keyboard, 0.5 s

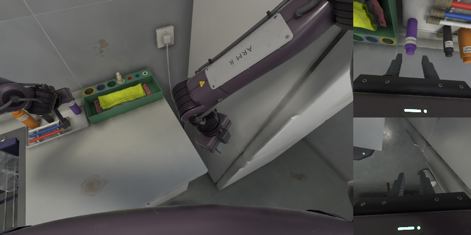R 159 529 244, 47 88 -6, 57 -26 78, 32. L -448 507 428, -35 71 62, -87 0 -49, 43. Base. Camera 657, 0 83 56, 100 0 0

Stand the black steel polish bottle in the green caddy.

L> a82 f24 s29 q7
